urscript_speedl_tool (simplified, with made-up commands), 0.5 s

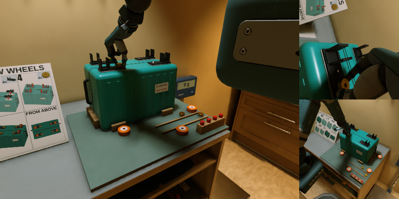R -112 133 639, 13 96 24, -87 0 49, 9, tips 16 30 124, 16 63 126, 6 44 69. Base. Camera 399, 0 41 91, 100 -1 0

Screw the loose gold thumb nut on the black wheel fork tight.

speedl(in_tool([0.000, 0.000, 0.000, 0.05, 0.20, 0.25]), a=5)
rq_move(255)
set_thumb([0.000, 0.000, 0.000])
set_index([0.000, 0.000, 0.000])
set_middle([0.000, 0.000, -0.009])
set_base([0.000, 0.000, 0.000])
